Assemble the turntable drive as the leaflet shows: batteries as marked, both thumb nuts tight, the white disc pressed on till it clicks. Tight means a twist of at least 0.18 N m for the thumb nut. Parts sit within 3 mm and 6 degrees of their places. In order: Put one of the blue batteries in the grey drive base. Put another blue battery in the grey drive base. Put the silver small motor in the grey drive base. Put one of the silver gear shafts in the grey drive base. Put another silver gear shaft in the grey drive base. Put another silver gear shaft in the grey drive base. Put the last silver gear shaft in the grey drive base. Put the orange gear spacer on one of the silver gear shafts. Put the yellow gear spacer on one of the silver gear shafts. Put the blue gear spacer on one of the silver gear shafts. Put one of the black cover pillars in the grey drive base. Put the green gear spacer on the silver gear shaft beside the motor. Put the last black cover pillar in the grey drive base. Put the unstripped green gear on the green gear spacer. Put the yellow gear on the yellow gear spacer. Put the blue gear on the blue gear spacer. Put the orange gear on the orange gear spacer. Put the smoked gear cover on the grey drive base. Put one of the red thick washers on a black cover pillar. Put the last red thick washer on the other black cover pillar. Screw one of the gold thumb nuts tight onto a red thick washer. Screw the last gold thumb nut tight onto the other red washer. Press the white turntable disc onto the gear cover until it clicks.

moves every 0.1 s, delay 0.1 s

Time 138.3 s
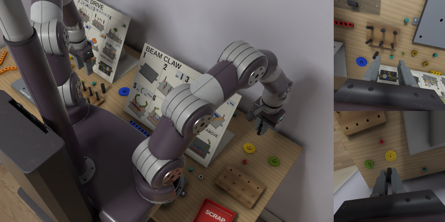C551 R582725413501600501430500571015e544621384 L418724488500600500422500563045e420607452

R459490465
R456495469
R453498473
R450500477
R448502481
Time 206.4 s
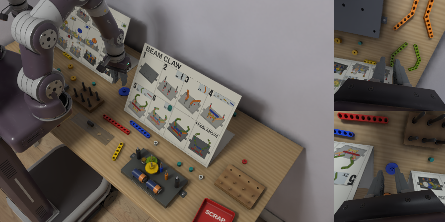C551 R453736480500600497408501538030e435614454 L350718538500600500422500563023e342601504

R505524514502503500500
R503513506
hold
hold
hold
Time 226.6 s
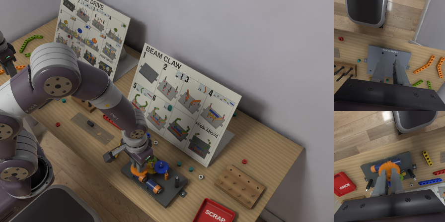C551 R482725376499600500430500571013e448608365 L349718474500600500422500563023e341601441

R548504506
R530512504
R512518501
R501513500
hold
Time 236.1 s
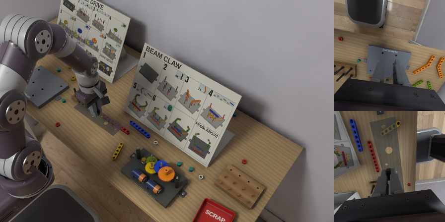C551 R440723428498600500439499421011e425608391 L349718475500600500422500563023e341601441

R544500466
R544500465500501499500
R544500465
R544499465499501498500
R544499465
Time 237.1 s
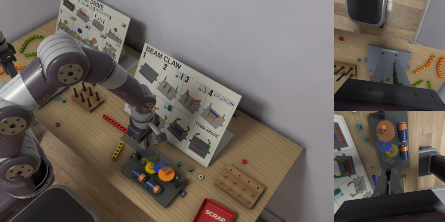C551 R485723394499600500437499422011e449610374 L349718475500600500422500563023e341601441

R509517492
R502512498
hold
R499500499
hold
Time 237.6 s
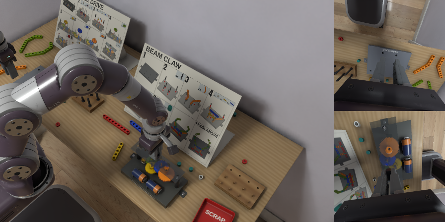C551 R492729389499600500437500423011e455615373 L349718475500600500422500563023e341601441

hold
hold
R499500500
R500502500499500500500
R500504499
R500505499
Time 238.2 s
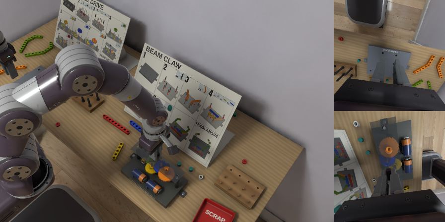C551 R492730389499600499437499423011e455615373 L349718475500600500422500563023e341601441

R500504499
R499504500
R499504500
R500505499
R500505499
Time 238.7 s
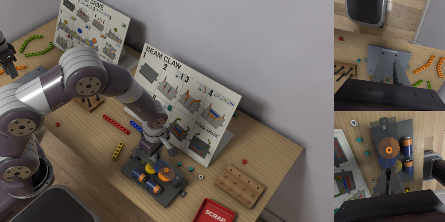C551 R492732389499600499437499423011e456617374 L349718474500600500422500563023e341601441

R499499499
hold
hold
R500499500
hold
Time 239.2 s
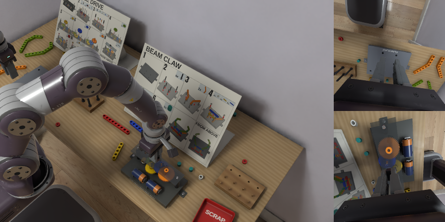C551 R492733389499600499437499423011e457617374 L349718475500600500422500563023e341601441

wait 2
R499499499
hold
R499499498500499500500
hold
R500499499
R500500500
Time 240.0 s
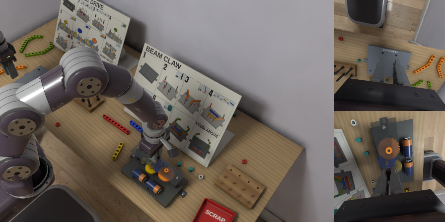C551 R492733389499600499437499422011e457617374 L349718475500600500422500563023e341601441

R500499501
R499499501
R498499500
R498499499
R499499498
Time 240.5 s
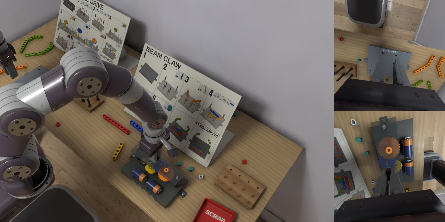C551 R491733389499600499437499422011e457618374 L349718474500600500422500563023e341601441

R500499497
R500499498
R501499499
R501499500
R501499501
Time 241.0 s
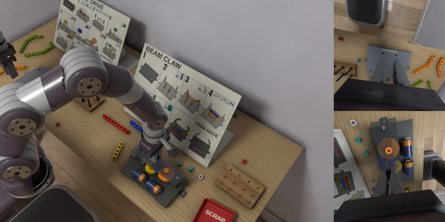C551 R492733389499600499437499422011e457618374 L349718475500600500422500563023e341601441

R500499501
R499499500
R499500499
R499502499
R499503499
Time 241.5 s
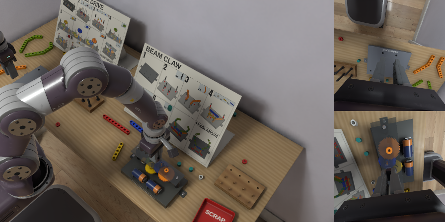C551 R492733389499600499437499422011e457618374 L349718475500600500422500563023e341601441

R499503499
R499503499
R499503500
hold
hold
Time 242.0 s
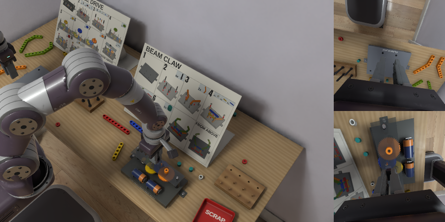C551 R492735389500600499437499422011e457619374 L349718475500600500422500563023e341601441

R499501499501500501514
R499501499501500501507
hold
hold
hold
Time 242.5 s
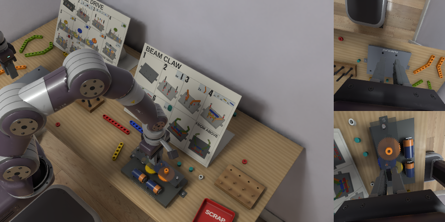C551 R492735389499600499437499422018e458619374 L349718475500600500422500563023e341601441

R499491500
R497479500500501500500
R489469505500504500500
R477464511500509500514
R466473517500514500500
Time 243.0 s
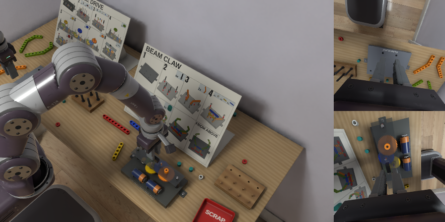C551 R489726390500600499434499425020e453614373 L349718474500600500422500563023e341601441

R459487521500517500500
R455497523500519501500
R455501523500519501500
R455502523500519501500
R455501523500519501500
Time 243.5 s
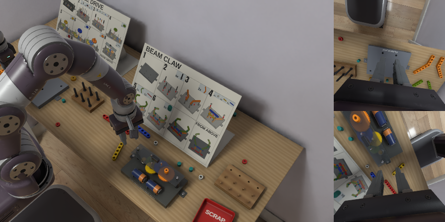C551 R467722402500600499414500449032e439606377 L349718475500600500422500563023e341601441

R454501523501519501500
R454501523501519501500
R454502523501519501500
R454502523501519501500
R454502523501519501500
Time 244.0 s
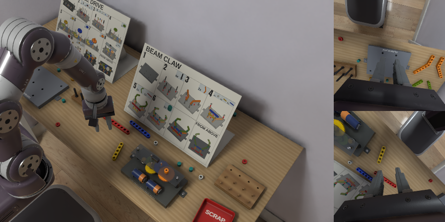C551 R444723414501600499402500481032e427605383 L349718475500600500422500563023e341601441

R455501523501519501500
R455501523501519501500
R455501523501519502500
R454502523501519502500
R454502523501519501500
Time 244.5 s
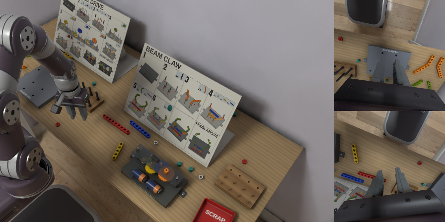C551 R421723426501600499401501516032e415606390 L349718475500600500422500563023e341601441

R454501523501519501500
R454501523501519501500
R456508522500518502500
R459518521500517502500
R471532515501512501500
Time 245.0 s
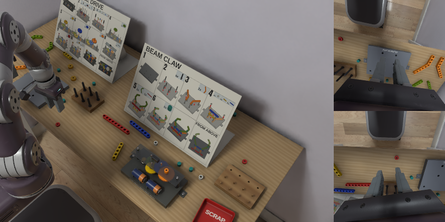C551 R398726438500600498412501548032e403611398 L349718475500600500422500563023e341601441

R485543507501506501500
R495542501
R499533499
R500519499
R500508499
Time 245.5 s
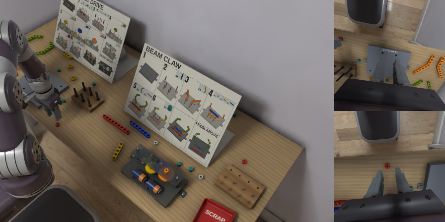C551 R392745441500600498416501555032e397625410 L349718475500600500422500563023e341601441

R500501499
hold
hold
R501507497
R502516493501500500496
R502520493
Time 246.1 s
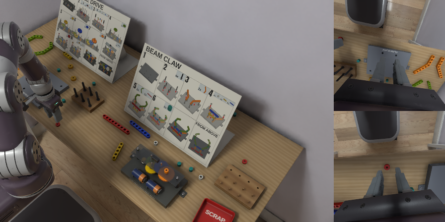C551 R392747441500600499416500555032e397627411 L349718475500600500422500563023e341601441

R502518497
R501512498
hold
hold
R500499499500500500472
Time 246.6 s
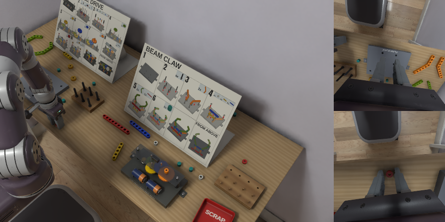C551 R393755439500600500416500555028e397632414 L349718475500600500422500563023e341601441

hold
hold
hold
hold
hold
R500488499
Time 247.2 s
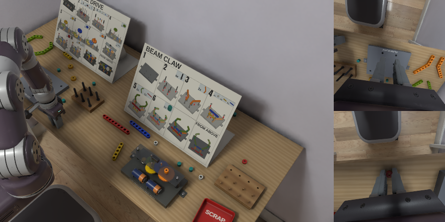C551 R393755439500600499416500555017e397633414 L349718475500600500422500563023e341601441

R500475499
R500462499
R501454498
R507450495
R515452492
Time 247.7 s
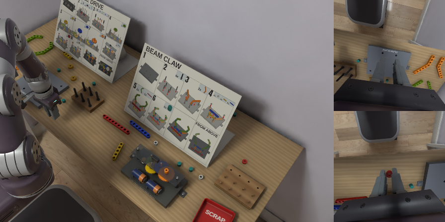C551 R393738439499600500416499555017e398621407 L349718475500600500422500563023e341601441

R528463486
R540478480
R547490477
R549497476
R550500475
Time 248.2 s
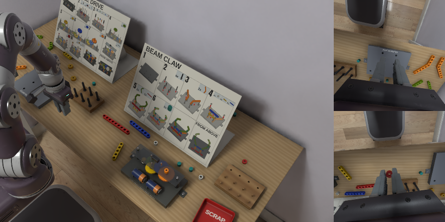C551 R411724431498600500416499555017e408608395 L349718475500600500422500563023e341601441

R550500474
R549500475
R549500475
R550500475
R550500474
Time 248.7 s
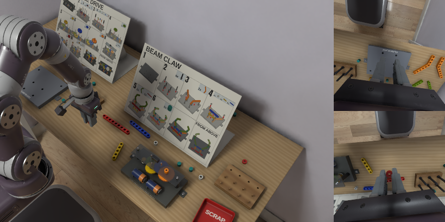C551 R436724419498600500416498555017e422606388 L349718475500600500422500563023e341601441

R550500474
R549499475
R549499475
R549500475499500498500
R546503476
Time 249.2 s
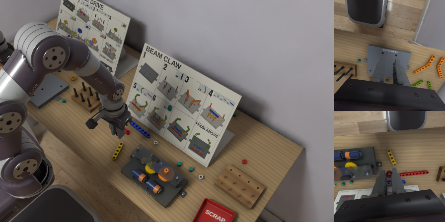C551 R462724406498600500416498555017e436607381 L349718475500600500422500563023e341601441

R542506479
R526513486
R510517494
R502512498
R500505499
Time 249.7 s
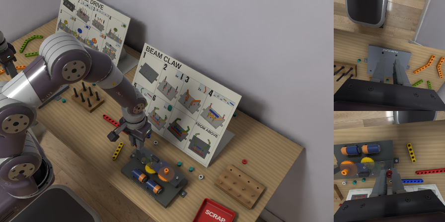C551 R476730399499600499416500555017e447612379 L349718475500600500422500563023e341601441

hold
hold
hold
R499501499
R499503498
R499504498
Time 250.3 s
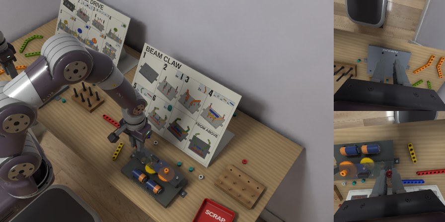C551 R476731399500600499416500555017e447613380 L349718475500600500422500563023e341601441

R499504499
R499505500
R499505500
R499505499
R500504499
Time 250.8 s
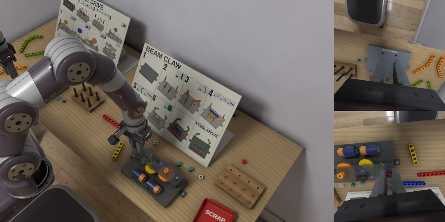C551 R476734399499600499416500555017e449615381 L349718475500600500422500563023e341601441

R500504499
R499504499
R499503499
hold
hold
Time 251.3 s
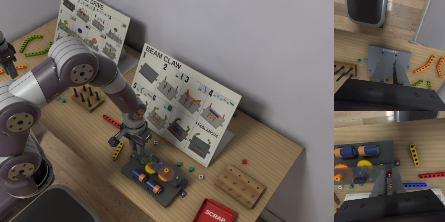C551 R476736399500600499416500555017e450617381 L349718475500600500422500563023e341601441

R500500499501500500515
R500500499501500500508
hold
hold
R500493499
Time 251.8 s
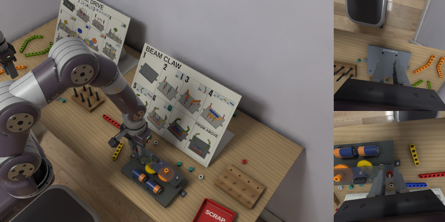C551 R476736399499600500416499555025e450617381 L349718475500600500422500563023e341601441

R500483499
R504473495
R511466487
R521471478499501500507
R530484470
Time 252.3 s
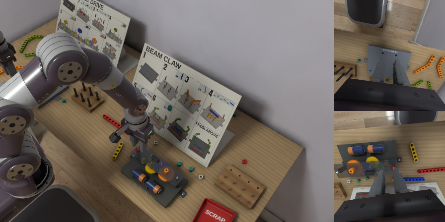C551 R479725396500600501416500555025e446611376 L349718475500600500422500563023e341601441

R536496465
R538502463
R538505463
R537506463
R537505463
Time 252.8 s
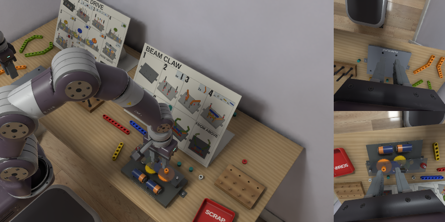C551 R498724378499600500417499555032e455612367 L349718474500600500422500563023e341601441

R537505462
R536505464
R534505466
R530504470
R522503477
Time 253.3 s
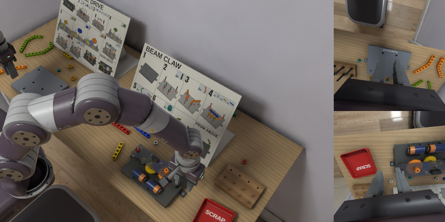C551 R517727360499600500417499555032e466620357 L349718474500600500422500563023e341601441

R513502486
R505501493500500499500
R501499498
hold
hold
hold
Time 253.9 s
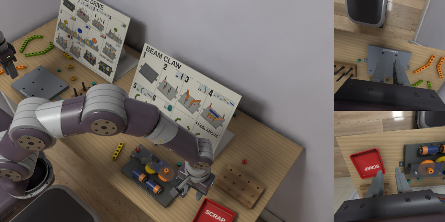C551 R522728355500600500417500555032e470624354 L349718474500600500422500563023e341601441

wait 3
R498498500 B503499500
B512497500
R500499501 B526494500
B539492500
B550489500
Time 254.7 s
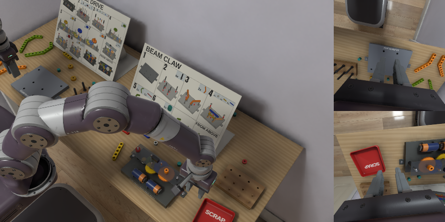C551 R525727358500600501417500555032e474624357 L353718477501600501422500563023e345601444

B557487500
B561486500
B562487500
B558488500
B553488500
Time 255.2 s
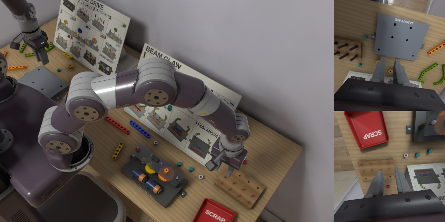C551 R550728377499600500417500555032e497624376 L377718496500600500422500563023e369601463

B543490501
B531493501
B517496500
hold
hold
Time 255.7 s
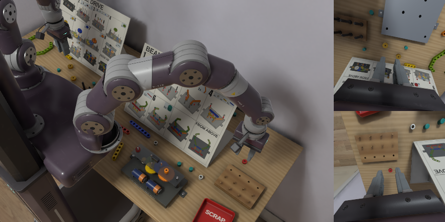C551 R566728390499600500417499555032e513624388 L394718509500600500422500563023e385601475

hold
hold
hold
hold
hold
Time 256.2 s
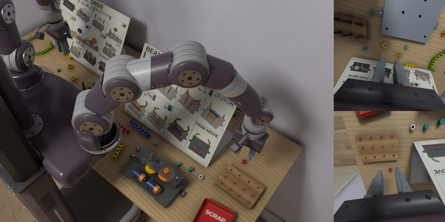C551 R566728390500600500417500555032e514624388 L393718509500600500422500563023e385601475

hold
R505499507
R512501516
R515509521
R515519521
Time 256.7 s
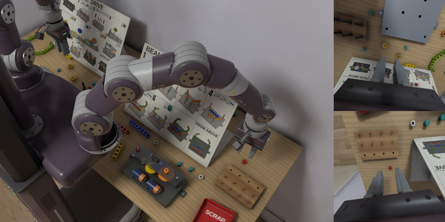C551 R568728393500600500417500555032e515626390 L393718509500600500422500563023e385601475

R510530514
R503537505
R499532500
R499523499
R499511499
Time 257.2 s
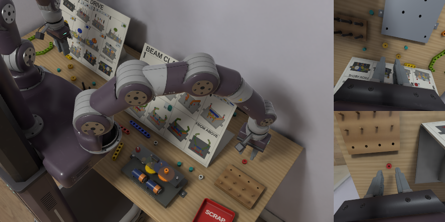C551 R572743399499600500417499555032e522639394 L393718509500600500422500563023e385601475

hold
hold
R499499500
R499501500
R500509500
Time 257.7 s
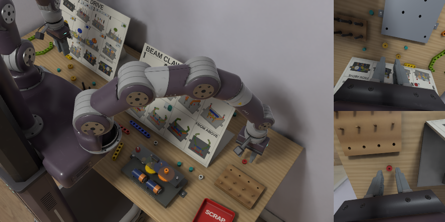C551 R572746399500600500417500555032e522641394 L393718509500600500422500563023e385601475

R500518500500499500497
R500520500
R499517500
R499509500
hold
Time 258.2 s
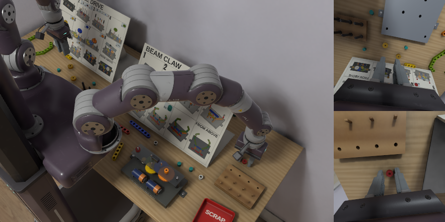C551 R573755399499600500416499554029e524647394 L393718509500600500422500563023e385601475

hold
R499498499500500499471
hold
R499499500
hold
